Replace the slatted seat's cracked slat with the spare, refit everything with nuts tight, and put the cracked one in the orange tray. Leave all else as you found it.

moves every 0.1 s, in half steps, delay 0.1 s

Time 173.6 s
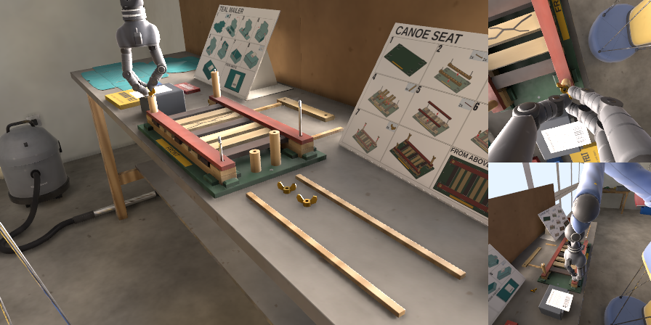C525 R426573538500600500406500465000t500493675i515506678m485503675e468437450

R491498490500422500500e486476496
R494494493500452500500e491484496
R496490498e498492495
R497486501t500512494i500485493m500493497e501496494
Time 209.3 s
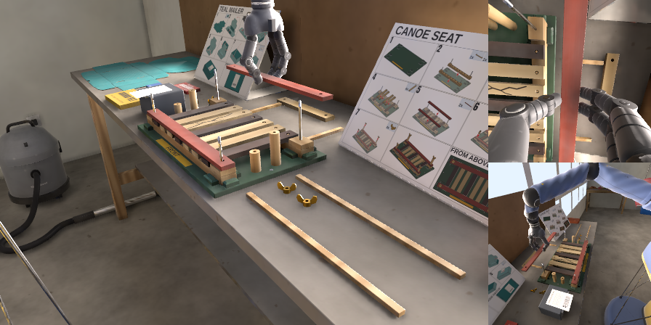C525 R509577543499600500587501550026t500476676i515524678m485524678e487461439

R496584498e518558510
R496572500e514550508
R496554500e509540508
R496538500e506530507
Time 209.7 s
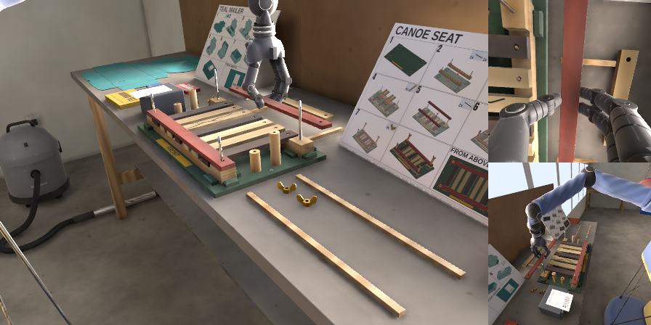C525 R509593543499600500587501550026t500476676i515524678m485524678e490471441

R497530501
R497528501
R498516499
hold
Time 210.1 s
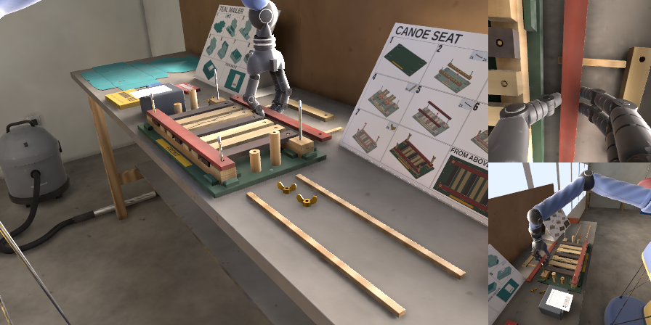C525 R509598543500600500587500550026t500476676i515524677m485524677e491474441

hold
Rt500511496i500490497m500491497
Rt500499500i500499500m500499500
Rt500499500i500501500m500501500
Rt500498500i500503500m500503500
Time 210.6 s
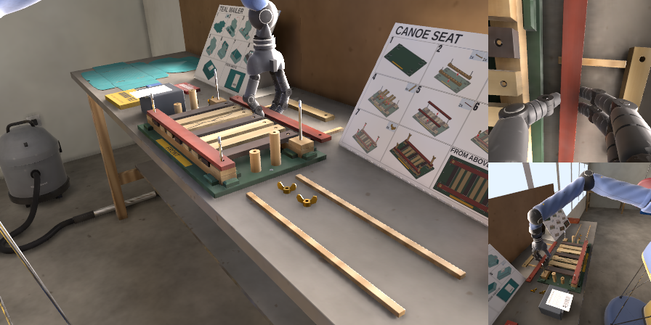C525 R509598543500600500587500550029t500473676i515525678m485525677e491474441

Rt500497500i500504500m500504500
Rt500494500i500507500m500507500
Rt500493501i500508501m500508501
R497496501t500493501i500508501m500508501
R497476501t500494500i500507501m500507501
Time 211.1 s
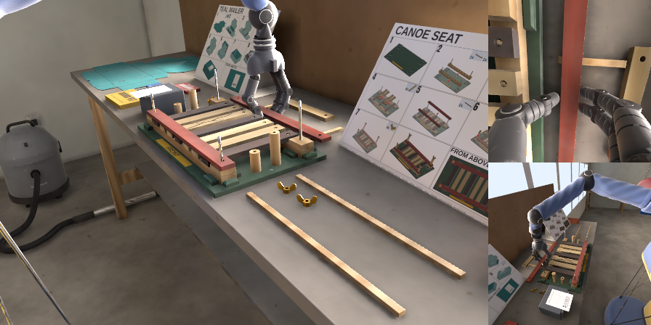C525 R509598543500600500587500550039t500468676i515530677m485530677e491474441

R496450498t500497500m500505501
R490434493500488500500t500501500i500499500m500499500e491458490
R480434487500472500500i500497500m500497500e488448486
R464444473500446500500t500502500e491444476
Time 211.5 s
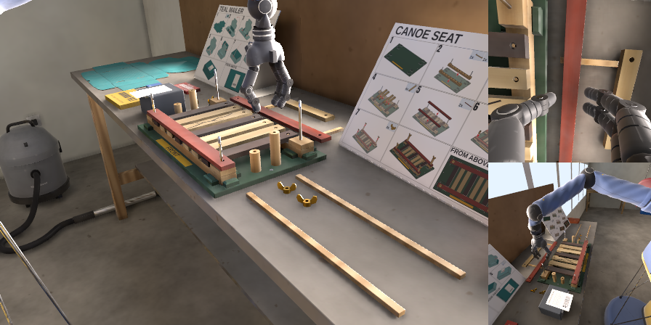C525 R508589542500600500584500555047t500465677i515534678m485535678e490466438

R448456460500422500500m500498500e491442466
R435470448500402500500e491440461
R429480443500392500500e488442462
R425484442499386502500e485440463
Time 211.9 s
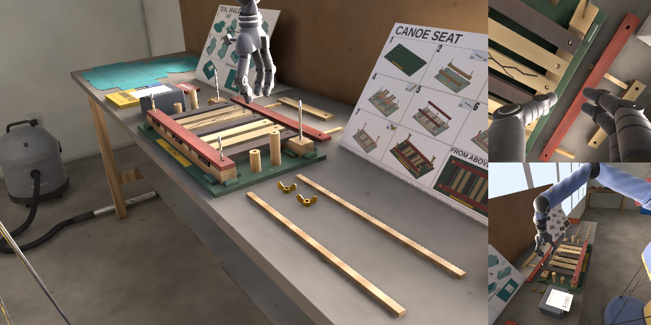C525 R499581534501600501548499588044t500466677i515532678m485533678e488455432

R425486442499386502500e481442468
R425484442499386502500e479442469
R423486441499384502500e476444470
R425484442499384502500e475446472
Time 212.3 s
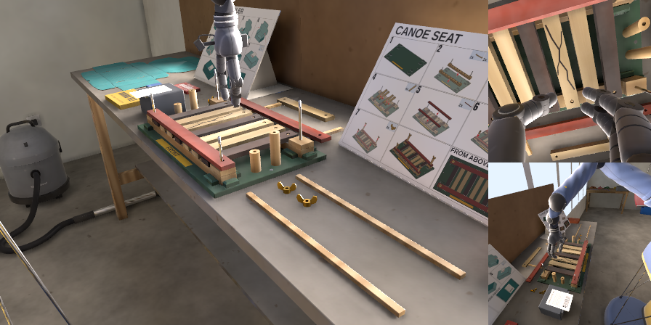C525 R482578520500600501459499591044t500466677i515532678m485532678e482438422

R425484442499384502500e472448473
R425484442500386500500e472448475
R427486442500388500500e471450477
R429484443499388502500e470452478
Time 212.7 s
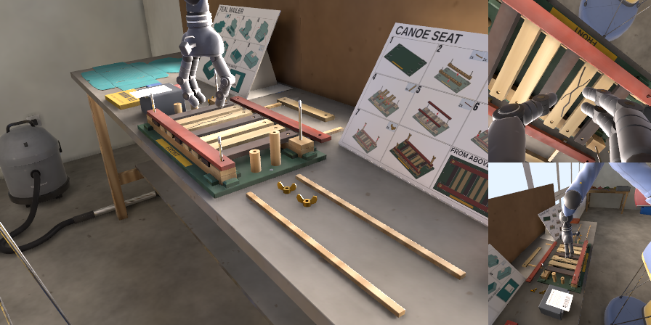C525 R467576508501600501405500531043t500466677i515532678m485532678e476426416

R433488447499396502500e477466477
R443492456499414502500e506500470
R457500468499436502500e518516477
R476518481499460502500e519520497
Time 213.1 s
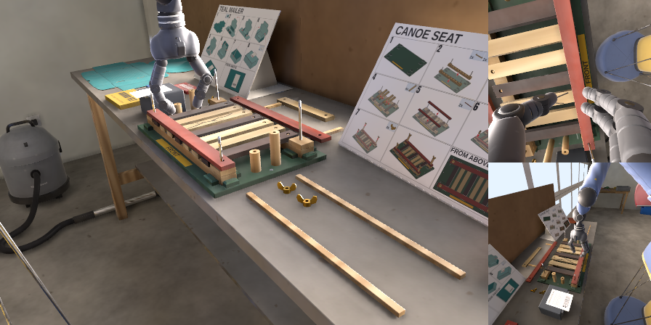C525 R455574499500600501405501468043t500466677i515532678m485532678e473422412

R484530491500478500500e512520512
R490524498e510518511
Re507512505
hold
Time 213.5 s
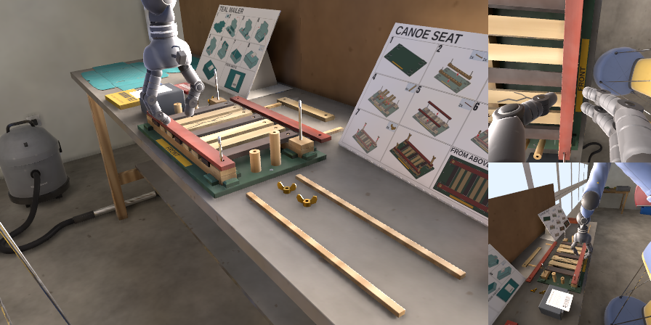C525 R452579496500600501414500450043t500466677i515532678m485532678e476425412

hold
hold
hold
hold
R497514503t500505500i500495500m500495500e523532501
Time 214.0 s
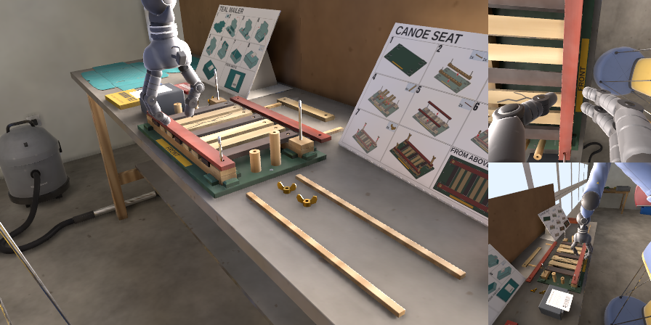C525 R452579496500600501413500450043t500466677i515532678m485532678e476425412

R498528504e540556502
R499536502t500505500i500495500m500495500e536556507
R498532504t500505500i500495500m500495500
R495526502t500505500i500495500m500495500
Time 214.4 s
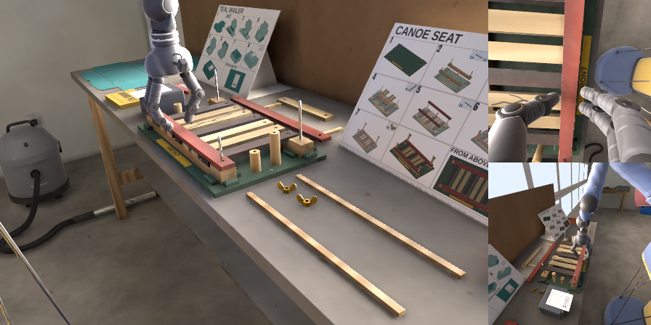C525 R452585496500600501413500450033t500472677i515527678m485527678e482434414

R495522502t500505500i500495500m500495500
R497512501t500501500i500499500m500499500
R498506499t500509497i500494498m500493498
Rt500518493i500487495m500487495
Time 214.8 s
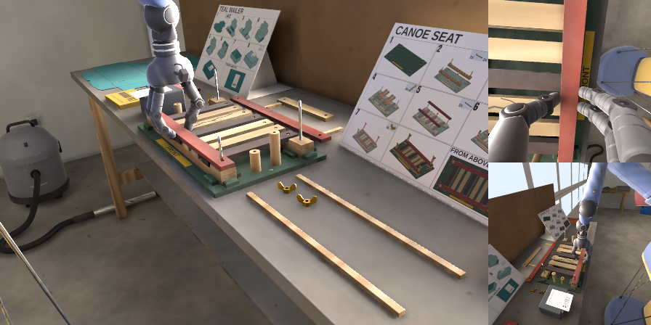C525 R452589497500600501413500450029t500474677i515525679m485525679e483436415

Rt500524490i500482493m500481493
hold
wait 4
R497496501498500499500
R497484501
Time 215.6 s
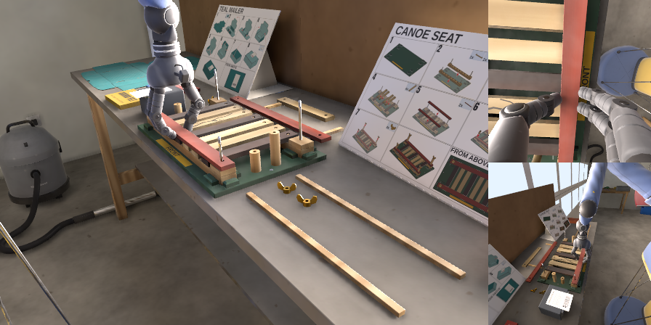C525 R452589496500600501413500450026t500475676i515524678m485524678e483437416

R497468501
R497456501
R497450501e488472477
R497444501e484468476
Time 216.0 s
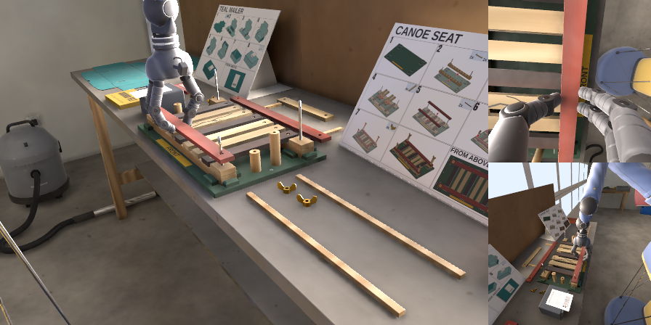C525 R452583496500600500413500450026t500475676i515524678m485524678e481432412

R499436502e481464472
R499434502e480466472
R499436502e481468472
R504440506e482472477
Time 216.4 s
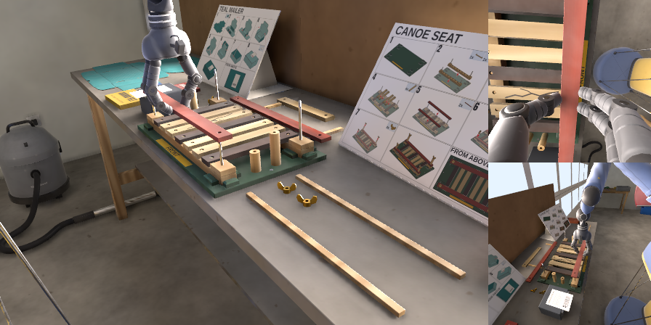C525 R452570497500600500413500450026t500475676i515524678m485524678e476424406

R512446514e485476485
R529462530e492490503
R548480545e499504522
R568494560e504514537
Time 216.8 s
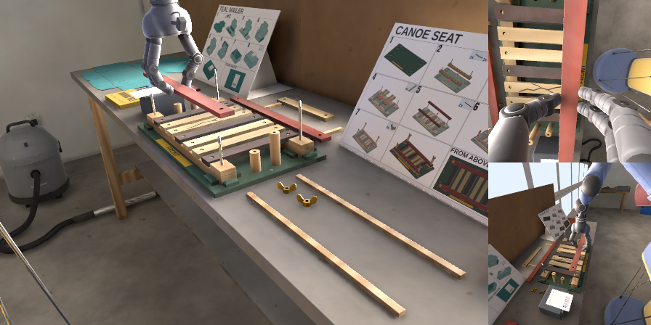C525 R456561500500600500413500450026t500475676i515524678m485524678e474421407

R577498568e504518545
R580496572e502518551
R578494571e501520553
R577496570e500522556
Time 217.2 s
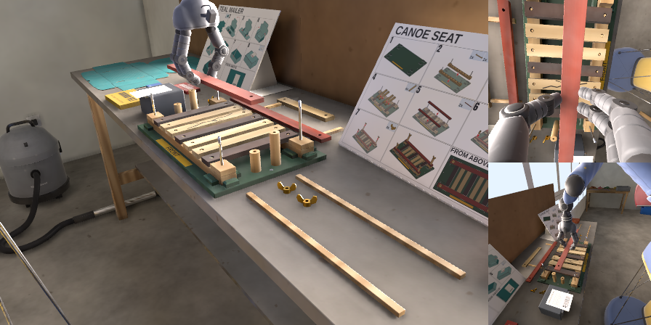C525 R471560513499600500413499450026t500475676i515524678m485524678e474423414

R580496572e498524560
R580498572e510540559
R579502569e520556554
R575520563
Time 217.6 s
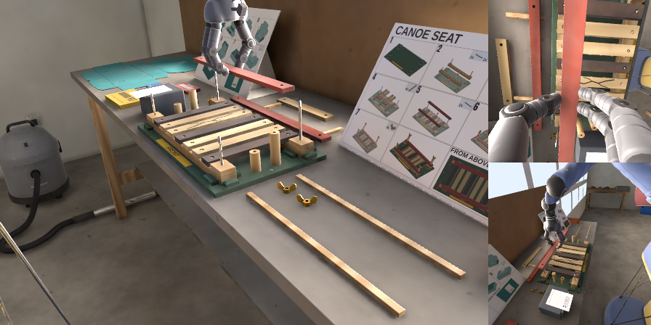C525 R490560529499600499413499450026t500475676i515524678m485524678e475432429

R570540554e524570556
R560558543e530582546
R555568535
R544578525
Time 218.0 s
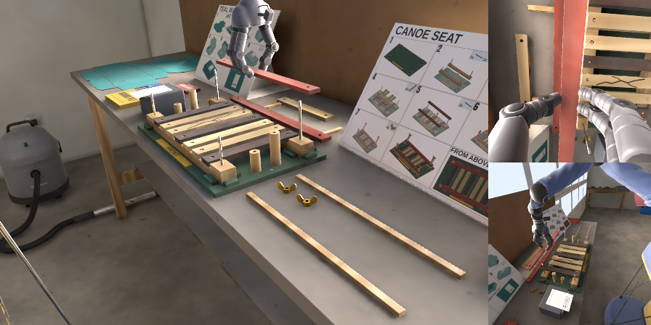C525 R505569539499600500413499450026t500475676i515524678m485524678e480446439

R527578518e531582524
R509578508e535584515
R501570503e525564508
R496550500
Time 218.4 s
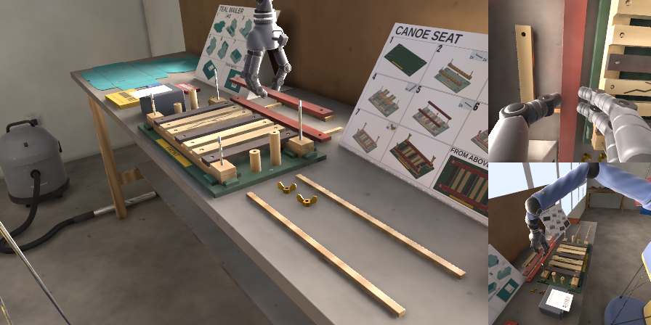C525 R511586543499600500413499450026t500475676i515524678m485524678e485460443

R494536499
R496528500
R497526501
R498516499
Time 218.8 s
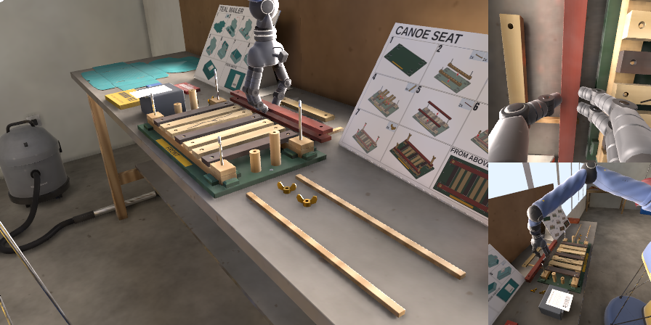C525 R510594543500600500413500450026t500475676i515524678m485524678e487465444

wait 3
R497502501t500517494i500487496m500487496
Rt500506498i500495499m500495499
Rt500499500i500501500m500501500
Rt500498500i500502500m500502500
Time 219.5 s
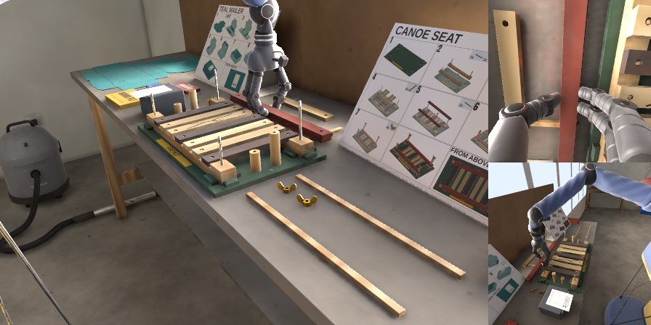C525 R510595543500600500413500450027t500475676i515524678m485524678e487465444

Rt500497500i500503500m500503500
Rt500496500i500504500m500504500
Rt500494500i500506500m500506500
R497492501
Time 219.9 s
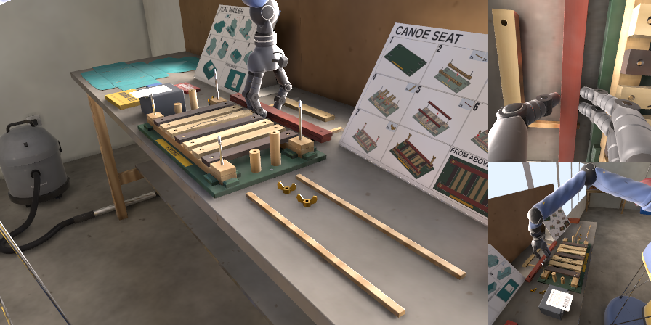C525 R510596543500600500413500450035t500470676i515529678m485529678e487465444

R497468501i500503500m500503500
R497444497
R494436484500508500500
R488446467500518500500
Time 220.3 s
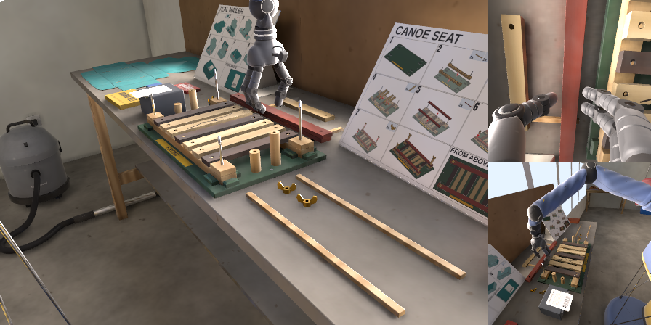C525 R510589542500600500413500451043t500467676i515532678m485532678e486460440

R483462445500532500500e517480444
R479476428500540500500e524488430
R480486430500538500500
R481490444499530502500
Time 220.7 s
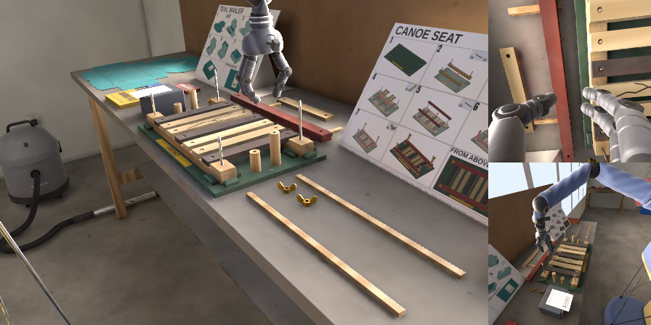C525 R507582532500600501405501469043t500467676i515532678m485532678e489456430

R487494470497518501500
R493498491
hold
hold
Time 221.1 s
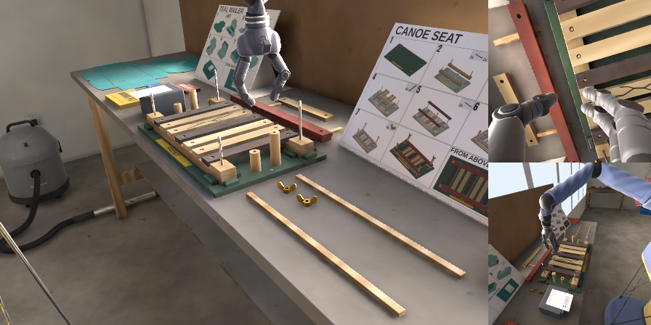C525 R505581524500600500401501483043t500467676i515532678m485532678e492456422

hold
Rt500491503i500508503m500508503
Rt500473506i500525505m500525505
Rt500453503i500545503m500545503
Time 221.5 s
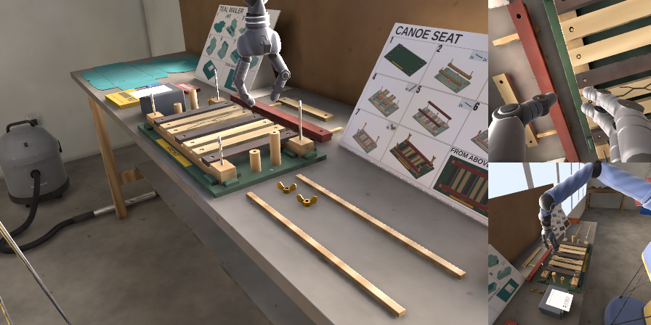C525 R505581524500600500401500483053t500461678i515537680m485537680e492456422

Rt500456498i500546498m500546498
Rt500470495i500529496m500529496
Rt500485496i500516496m500516496
Rt500492497
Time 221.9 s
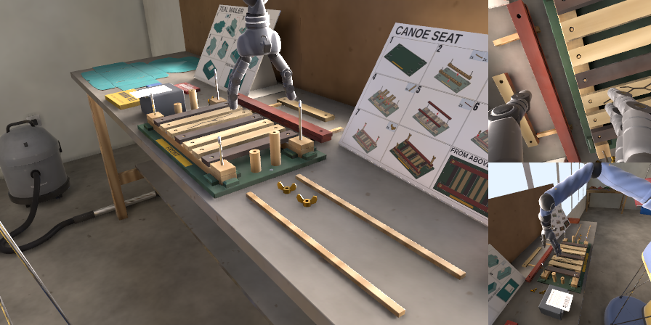C525 R505581524500600500401500483146t500415679i515583681m485583681e492456422

Rm500504498
R496496500500502500500t500503499i500497499m500497499
R480496496500518500500t500512500i500489499m500489499
R463498490500534500500t500513500i500490499m500489499
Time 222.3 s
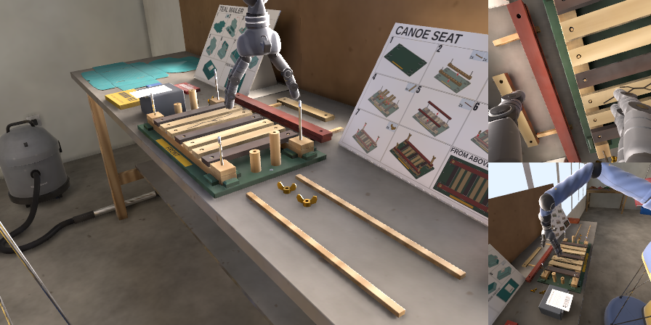C525 R505581524500600500401500485152t500411677i515587679m485587678e492457422

R451498488500546500500t500511500i500490500m500489500
R449498487500550500500t500507500i500489500m500488500e510514487
R447498486500550500500t500506500i500488500m500488500
R445496487500550500500t500506500i500489500m500488500
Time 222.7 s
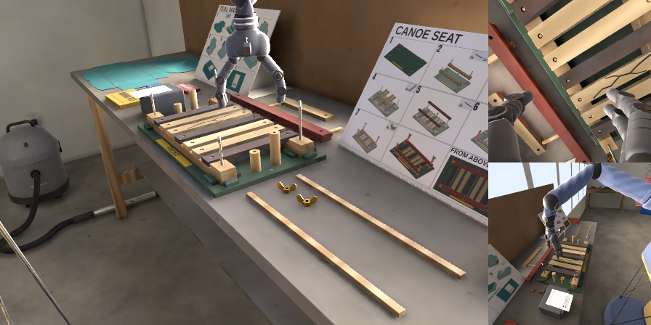C525 R495581521500600500402500518124t500425677i515572678m485571678e494459418

R447498486499550502500t500506500i500489500m500488500
R447498486499552502500t500507500i500488500m500488500
R447498486497552501500t500508500i500489500m500488500e507514494
R447496486497550501500t500509500i500488500m500488499e505510498
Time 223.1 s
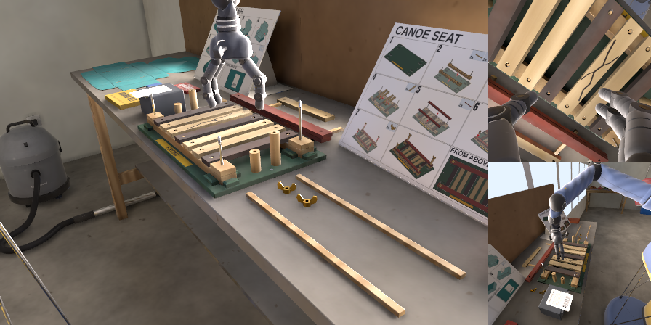C525 R486581519500600501412500548105t500431677i515560678m485558678e496461416

R446496488500550500500t500509500i500488497m500488494e506512496
R448498489500550500500t500509499i500488491m500488488e501500498
R454500487499546502500t500509500i500488485m500487484e490478502
R459498489499538502500t500509500i500488486m500489489
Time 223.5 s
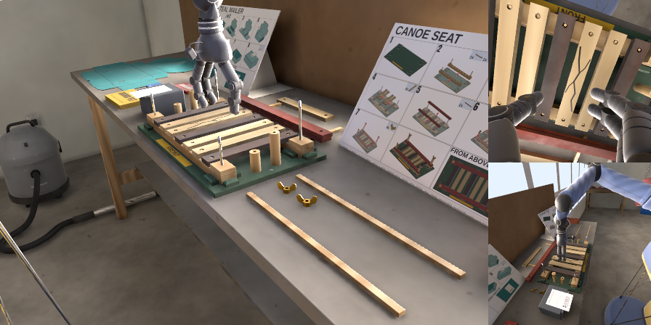C525 R474581516500600500439500579074t500444677i515542672m485539669e495460415

R475496493500522500500t500512493i500490491m500496494
Rt500512488i500497496m500498498
Rt500512484i500498498m500497499
R497500501t500512488i500498499
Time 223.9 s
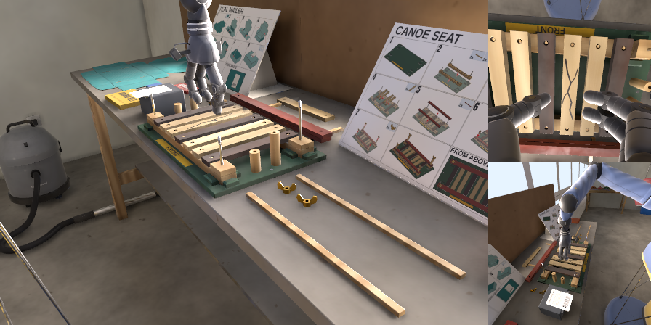C525 R471581514500600501450500587052t500457670i515531661m485532660e495459415

Rt500507497m500499500
Rt500502504i500494499m500495499
Rt500497501i500499500m500499500
Rt500500497
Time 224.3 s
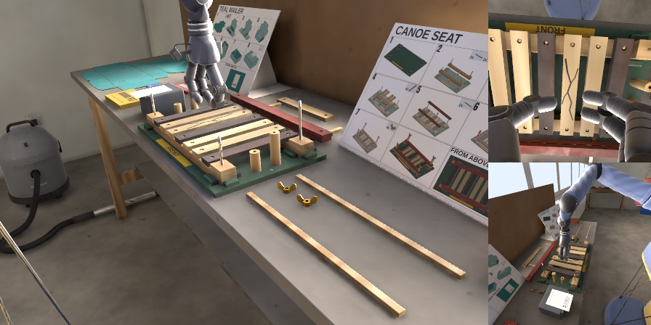C525 R471581515500600500450500587038t500467663i515528659m485528660e495459415

hold
Rt500502498
Rt500502499
hold
hold
Rt500501500
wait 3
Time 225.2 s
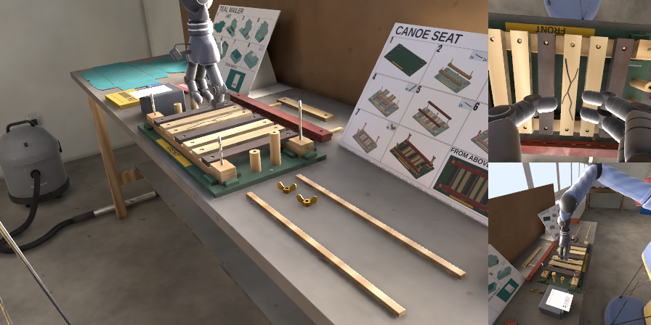C525 R471581515500600500450500587037t500469659i515529660m485529660e495459415

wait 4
R499518502
R501540503
R501548503
R501542503e506526511
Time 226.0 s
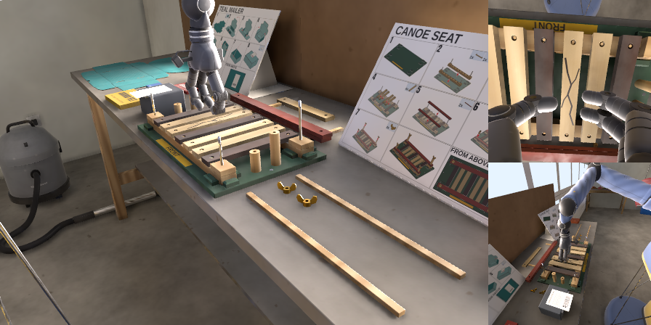C525 R471587515500600500450500587037t500469659i515529660m485529660e496462416

R497532501
R496522500
R497510501
hold
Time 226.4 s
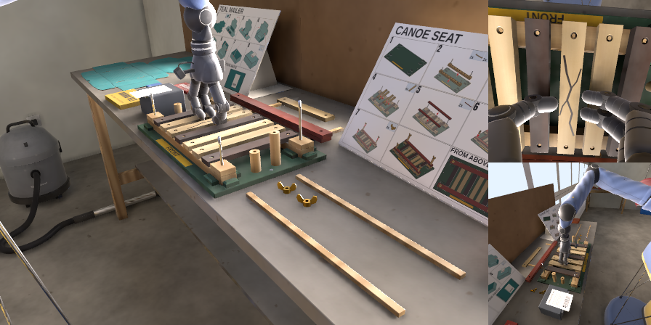C525 R471593515500600500450500587036t500470658i515529659m485528660e497466418

R498506499
Ri500501501m500501501
Rt500503501i500497501m500497501
R497506501t500504501i500496501m500496501
Rt500504501i500496501m500496501
Rt500503501i500495500m500495500
